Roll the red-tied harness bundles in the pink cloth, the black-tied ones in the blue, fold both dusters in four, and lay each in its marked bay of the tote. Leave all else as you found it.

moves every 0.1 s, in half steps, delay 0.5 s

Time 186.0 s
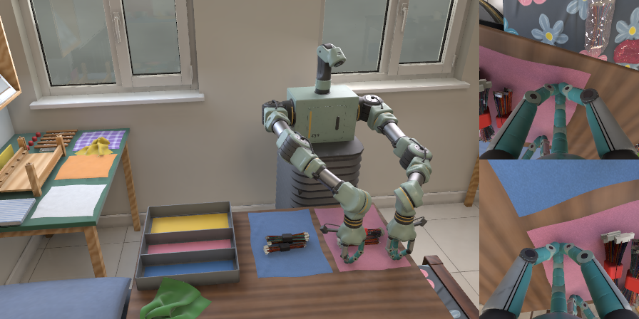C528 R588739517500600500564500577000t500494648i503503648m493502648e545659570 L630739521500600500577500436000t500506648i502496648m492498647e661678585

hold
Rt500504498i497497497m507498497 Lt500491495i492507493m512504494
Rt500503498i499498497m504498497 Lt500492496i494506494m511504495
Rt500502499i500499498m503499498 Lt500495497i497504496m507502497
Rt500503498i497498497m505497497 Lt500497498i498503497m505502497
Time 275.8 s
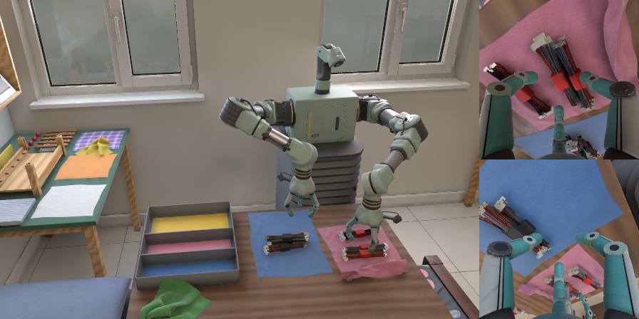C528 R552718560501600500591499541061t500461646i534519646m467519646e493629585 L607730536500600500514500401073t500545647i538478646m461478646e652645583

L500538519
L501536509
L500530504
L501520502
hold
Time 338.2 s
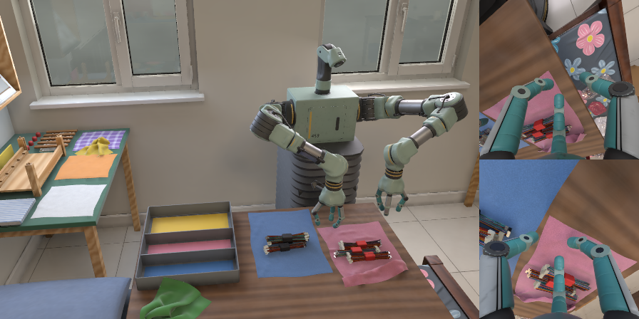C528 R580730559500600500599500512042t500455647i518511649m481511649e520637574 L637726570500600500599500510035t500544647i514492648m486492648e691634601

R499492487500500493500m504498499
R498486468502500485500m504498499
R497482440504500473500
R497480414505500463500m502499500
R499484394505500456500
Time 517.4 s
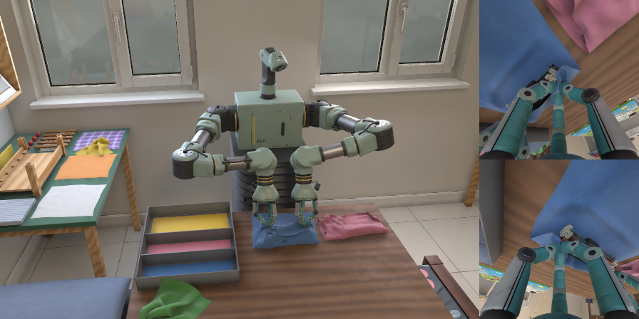C528 R521727552504595469600499508001t500495645i508506646m492505646e449667563 L556726553503595469597490480001t500507647i508495647m493495647e620650578

hold
hold
hold
hold
hold
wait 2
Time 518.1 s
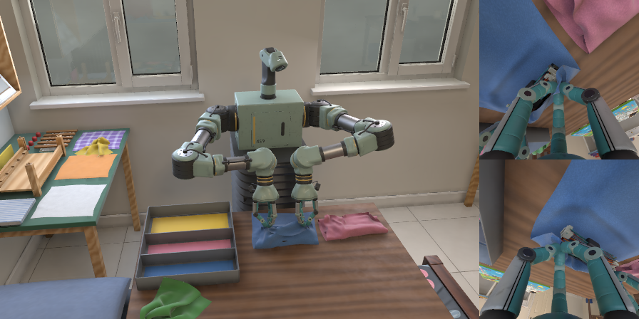C528 R520727552504595469600499508001t500495645i508506646m492505646e449667563 L556726553503595469597490480001t500507647i508495647m493495647e620650578

hold
hold
hold
hold
hold
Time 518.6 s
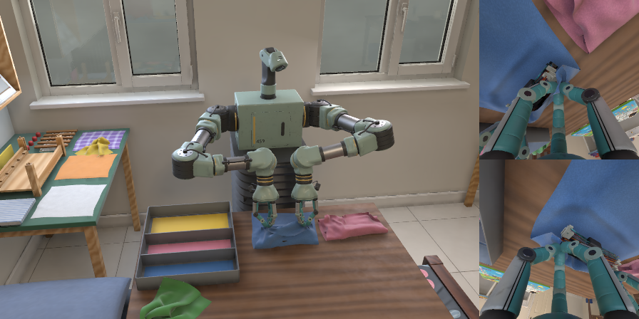C528 R520727552504595469600499508001t500495645i508506646m492505646e449667563 L556726553503595469597490480001t500507647i508495647m493495647e620650578

hold
hold
hold
hold
hold
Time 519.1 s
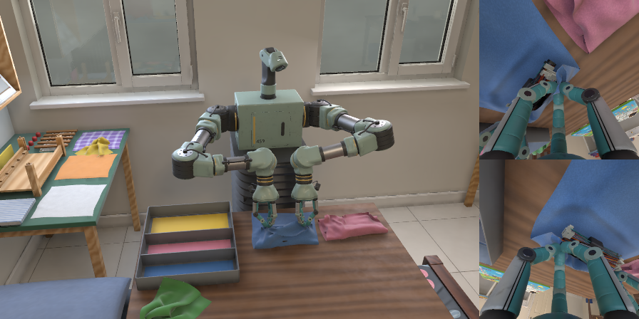C528 R521727552504595469600499508001t500495645i508506646m492505646e449667563 L556726553503595469597490480001t500507647i508495647m493495647e620650578

hold
hold
hold
hold
Rt500497500i501500500m498500501
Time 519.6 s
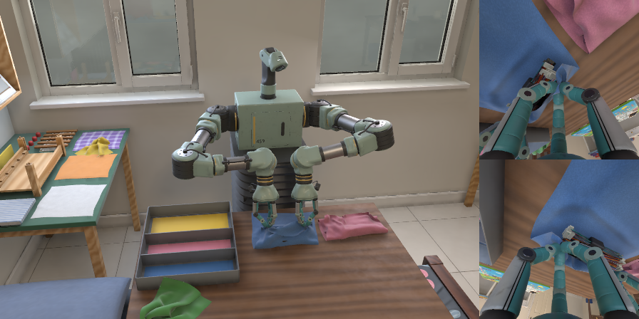C528 R520727552504595469600499508001t500495645i508506646m492505646e449667563 L556726553503595469597490480001t500507647i508495647m493495647e620650578

Rt500483501i510504500m489505501 Lt500479486i473516479m524515480
R499496503502500499500t500478501i514506500m485507501 L499496503502500499500t500495494i489506491m508506491
R499496503503500501500t500484501i511506500m488506500 Lt500511498i506497498m492497498
R499494503t500496501i505503501m495503501 L499494503504500500500t500514500i511494500m488494500
R499494503503500501500m500501500 L498494501t500515501i513492501m486492502
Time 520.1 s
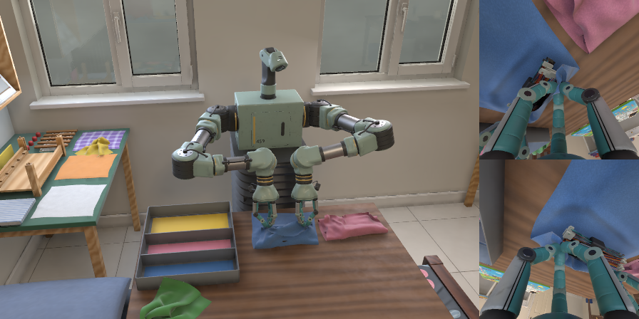C528 R520727552504595469600499508001t500494645i508506646m492505646e449667563 L556726553503595469597490480001t500507647i508495647m493495647e620650578

R501494502504500500500t500503500m502500500 L498492501t500508501i509495502m491495502
Ri499499500 L499494503503500501500t500502500i503498500m497498500
L499494503503500501500t500499500
R499496503503500501500 Li499500500m501500500
hold
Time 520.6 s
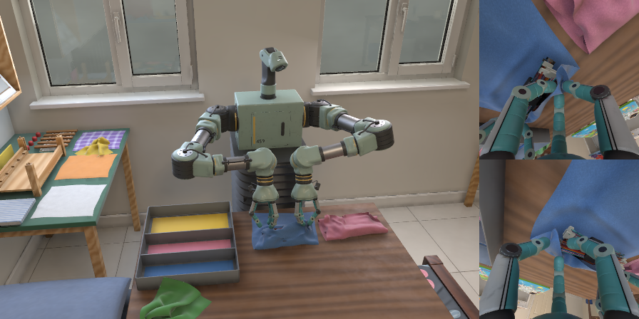C528 R520726553503595470600499508030t500477647i520512647m480512647e449666563 L555725553504596471597490480027t500522646i518490646m482490646e620650578

hold
hold
R500492500503500501500 L501492502503498501500
R499486498506500501500 L500486500506496501500
R500474496508500502500 L501476497509492503500
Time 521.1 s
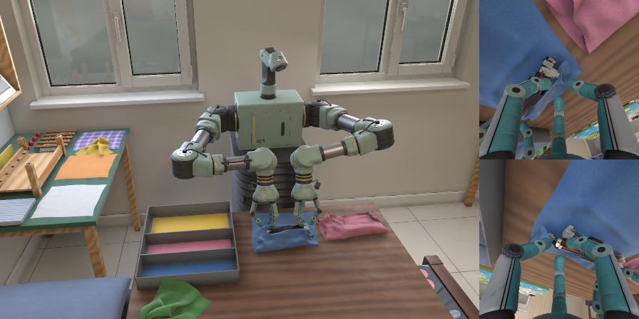C528 R521726553503596473600499508028t500478647i519511647m481511646e449666563 L555725553503596472597490479029t500522646i519489646m481489646e620649578

R500466493511500502500 L501470497512490504500
R502460492513500501500 L501466497515488505500
R502460492515500502500 L501464497515488505500
R501466494514500500500 L501468497514490503500
R502470496512500500500 L501472497511492502500
hold
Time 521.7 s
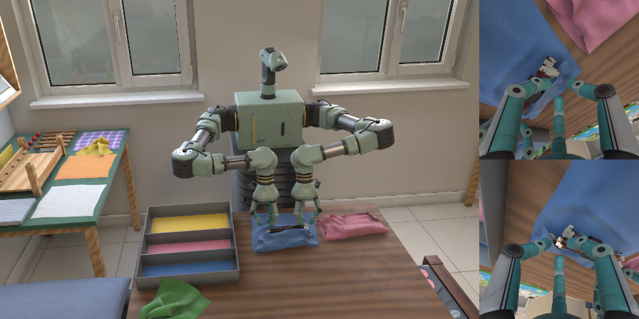C528 R520724552503597476600499508028t500478647i519511647m481511646e449665563 L555723553503597475598492482028t500522646i519489647m481489646e621648578

R500488500
hold
hold
hold
hold
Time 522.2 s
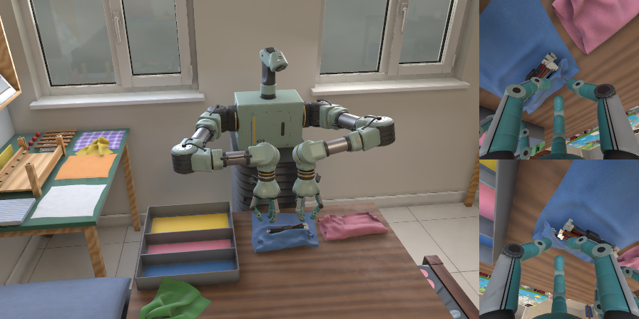C528 R521717551502599485600499508028t500478647i519511647m481511646e450661562 L556717552502599485599496488028t500522646i519489647m481489646e621646579

hold
R504504488496500498500 L498502489495496503500
R508510471491500497500 L496510472490492506500
R514520448485500491500 L495518448483486511500
R517526434478502488500 L493526433477482512500
R518530429475502483500 L493530431472478516500e505540497
R516532435472502482500 L493532438470476517500
R510532453473502484500 L495530456472478516500
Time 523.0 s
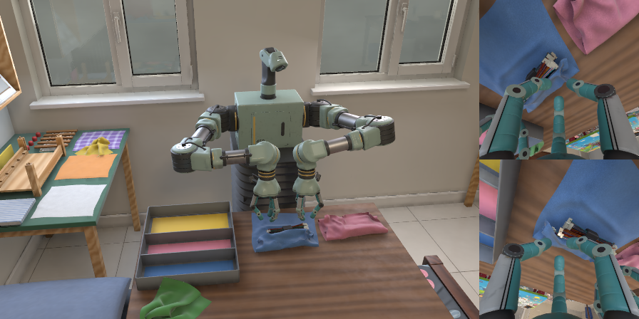C528 R521717550503599484600499508028t500478647i519511647m481511646e450661562 L555717551502599484599497489028t500522646i519489647m481489646e621647579

R506532472477502486500 L497530473475480513500
R502532489 L500530488
R501532497 L500532496
R501532502496500498500 L500532500497498502500
R499530503 L499528503
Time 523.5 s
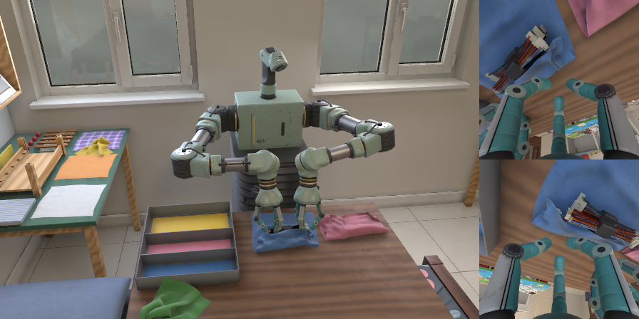C528 R525723536512594469599490508028t500478647i519511647m481511646e448668563 L554723538495594467600506503028t500522646i519489647m481489646e622654578

R499522503 L500522504498500501500
R500514504 L500514507
R500506507 L499506510
R499500510 L497500514
R498498515 L497498518
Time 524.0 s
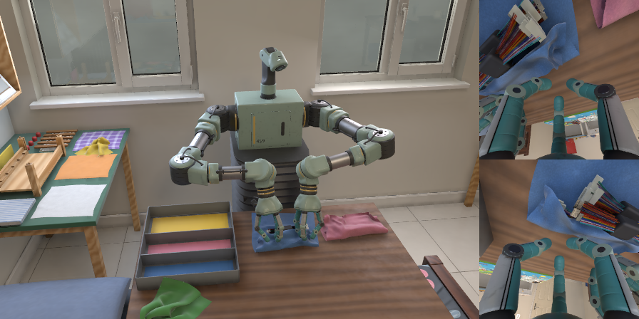C528 R525729534515592463599487508028t500478647i519511647m481511646e446675564 L554729535494592460599510508028t500522646i519489647m481489646e623660578

R497496518 L498496523
R499496520 L498494523
R499494520 L498494523
R497492518 L499492520
R498490515 L497490518
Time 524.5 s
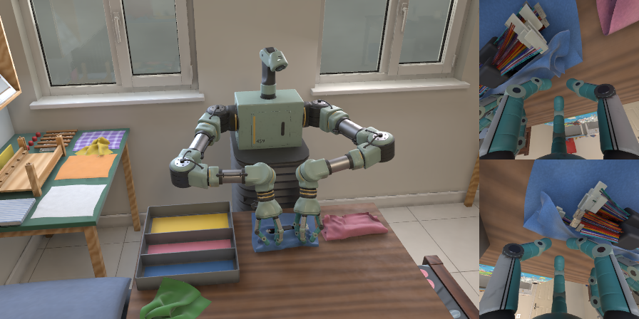C528 R525732535516591463599487508028t500478647i519511647m481511646e446676565 L554732537494591460599511508028t500522646i519489647m481489646e623662578

R497488514 L497486518
R499486513 L496484517
R497486514 L497484518
R498484515 L498484515
R497484514 L498486515
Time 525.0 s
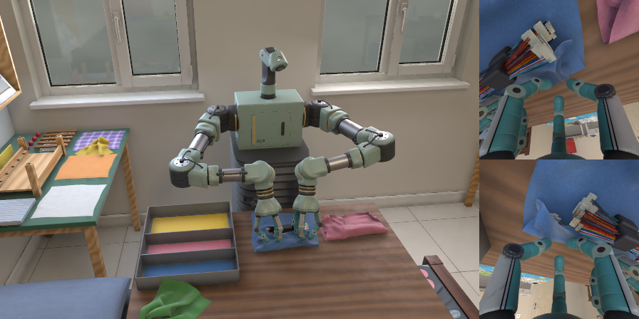C528 R525731538516591463599487508028t500478647i519511647m481511646e446676565 L553731541494591460599510508028t500522646i519489647m481489646e624661579

R499484513 L500486514
R500486512 L499486513e497486499
R501488509 L499488510
hold
hold
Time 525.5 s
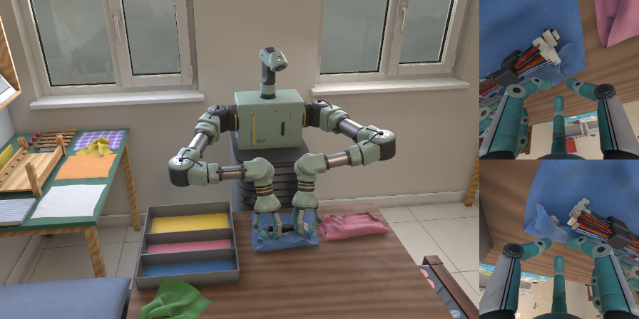C528 R524729541516591463599487508028t500478647i519511647m481511646e445674565 L553728544494591460599511508028t500522646i519489647m481489646e624660579

L499496503
hold
hold
Rt500498500i494497500m494503500
hold
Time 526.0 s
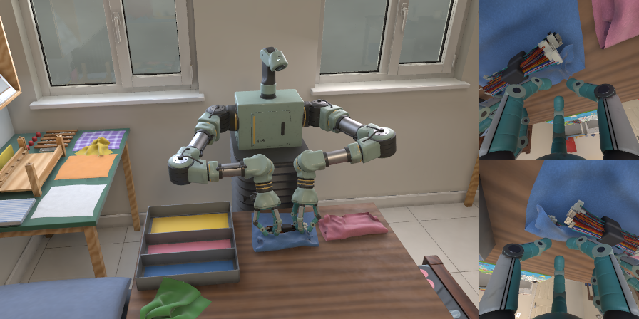C528 R524727542516591463599487508028t500478647i519511647m481511646e445673565 L553727545494591460599510508028t500522646i519489647m481489646e624657579

hold
R499498503m498501500
hold
hold
hold
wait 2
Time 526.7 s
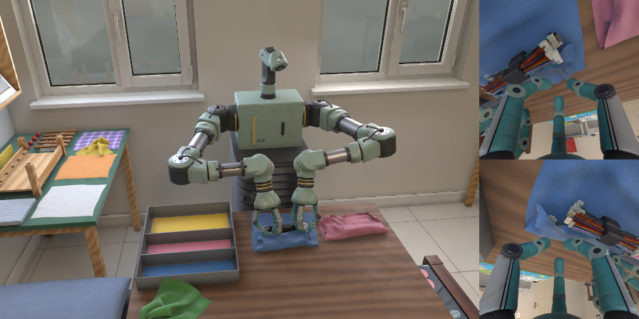C528 R524727542516591463599487508029t500476647i513508647m476514646e445673565 L553727545494591460599510508028t500522646i519489647m481489646e624657579

R494492499507502500500 L506494498503504498500
R488486496515504502500 L512488492508508495500
R480480491528506503500 L521482484513514491500
R475476490538508504500 L526476478517518486500
R474478488545510504500 L528476477520522487500
R472482490548512505500 L526476478522522486500
R469492492548514505500 L522480479521522489500
R468500494546514506500 L519482478520520490500
R468508494548516508500 L515486479518520491500
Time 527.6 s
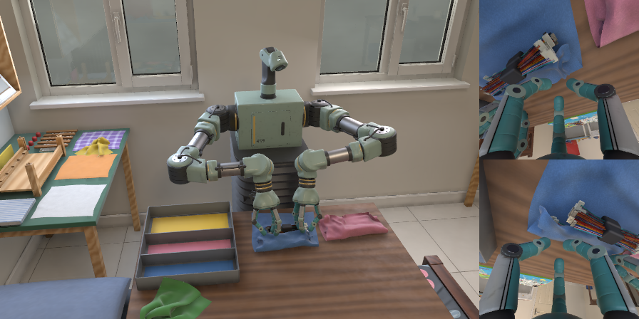C528 R522726541513595473599487504029t500476647i513508647m476514646e444671565 L555725544495594466600506503028t500522646i519489647m481489646e625655579

R468514494548516508500 L513488480519518493500
R473518496548516508500 L510490482519518493500
R479520497545516507500 L511492484517518494500
R488522500534512504500 L507494486514516496500
R494522502 L506494487509514496500
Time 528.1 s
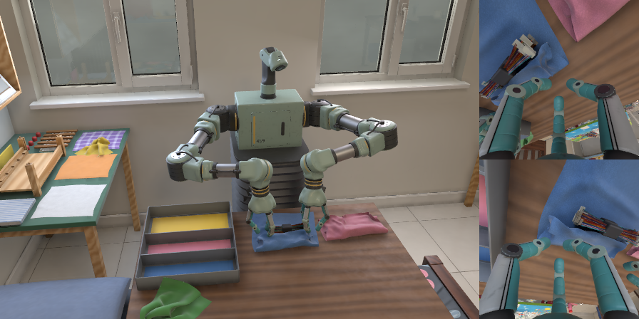C528 R516725540508600504599492492029t500476647i513508647m476514646e445669564 L560722539499598479599499489028t500522646i519489647m481489646e624650579

R497522507 L504496488508514497500
R498524508 L503496491506514498500
R498522508 L503496491507514500500
R497522507 L503498491507512500500
R499518506 L503498491507512500500
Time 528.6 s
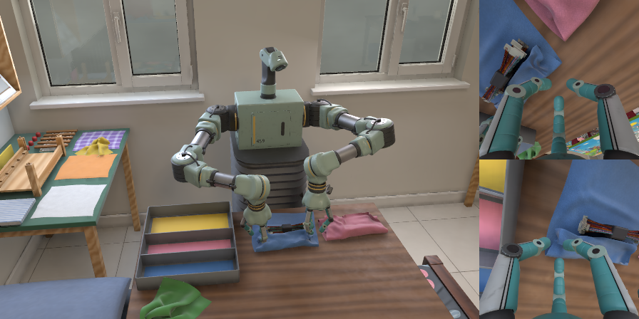C528 R512728540506596529598499482029t500476647i513508647m476514646e450670563 L562721536501599490598497478028t500522646i519489647m481489646e620648578

R499516506 L503498493510512501500
R500512504 L503498493
R500508504 L502496496507508500500
hold
hold
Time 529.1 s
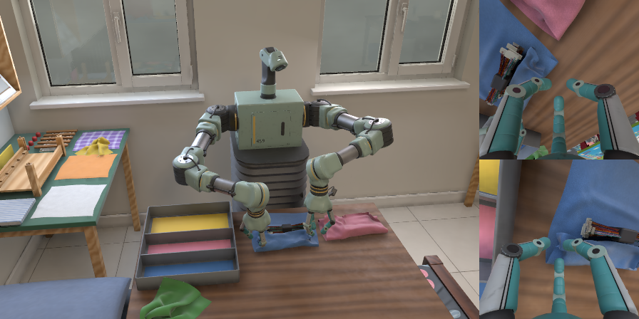C528 R511733541506595530598500481029t500476647i513508647m476514646e450673563 L563721534500600495595498469028t500522646i519489647m481489646e618648577

hold
hold
R500498504t500504500i496498500m503498500
Rt500505500m504497500
R500500507t500505500i496498500
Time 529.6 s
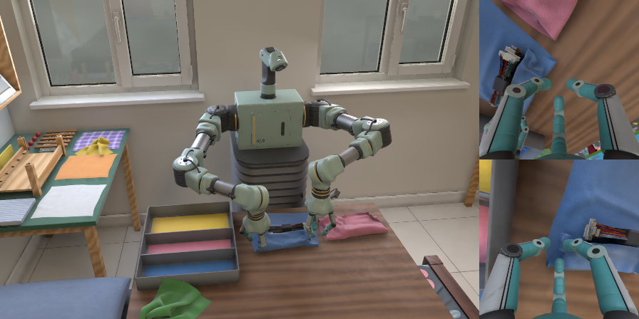C528 R511735541506595530598500481029t500476647i513507647m476514646e450675563 L563721533500600500593500464028t500522646i519489647m481489646e617648576

Rt500505500i495498500m504498500
R500500507t500505500i496498500m504498500
R502500506t500505500i495497500m504498500
R502500506t500505500i495497500m504498500
R502500506t500505500i495497500m504498500
Rt500505500i495497500m504498500
